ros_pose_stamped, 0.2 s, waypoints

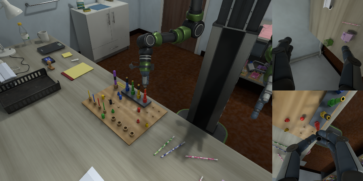R 408 -281 173, -6 -1 -100, -85 -53 6, 5, tips 0 -11 145, 12 10 146, -12 12 147. L 545 222 406, 86 0 -51, -51 0 -86, 126, tips 0 75 145, 12 -74 147, -12 -74 147. Base. Camera 1047 142 775, -60 -46 -65, -60 80 -1
right_pose: {position: {x: 0.4085, y: -0.2814, z: 0.1727}, orientation: {x: 0.873, y: -0.486, z: -0.024, w: 0.019}}
right_gripper: {position: 0.0052}
right_thumb: {thumb_x: 0.0000, thumb_y: -0.0113, thumb_z: 0.1451}
right_index: {index_x: 0.0115, index_y: 0.0103, index_z: 0.1462}
right_middle: {middle_x: -0.0115, middle_y: 0.0115, middle_z: 0.1469}
left_pose: {position: {x: 0.5454, y: 0.2224, z: 0.4058}, orientation: {x: -0.615, y: 0.614, z: -0.349, w: 0.349}}
left_gripper: {position: 0.1261}
left_thumb: {thumb_x: 0.0000, thumb_y: 0.0752, thumb_z: 0.1454}
left_index: {index_x: 0.0115, index_y: -0.0741, index_z: 0.1465}
left_middle: {middle_x: -0.0115, middle_y: -0.0741, middle_z: 0.1465}
base: {forward: 0.0000, left: 0.0000, turn_left: 0.000}

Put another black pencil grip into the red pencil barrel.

right_pose: {position: {x: 0.4072, y: -0.2819, z: 0.1682}, orientation: {x: 0.876, y: -0.482, z: -0.024, w: 0.019}}
right_gripper: {position: 0.0000}
right_thumb: {thumb_x: 0.0000, thumb_y: -0.0044, thumb_z: 0.1424}
right_index: {index_x: 0.0115, index_y: 0.0060, index_z: 0.1445}
right_middle: {middle_x: -0.0115, middle_y: 0.0052, middle_z: 0.1444}
left_pose: {position: {x: 0.5457, y: 0.2224, z: 0.4056}, orientation: {x: -0.615, y: 0.615, z: -0.349, w: 0.350}}
base: {forward: 0.0002, left: 0.0000, turn_left: 0.000}
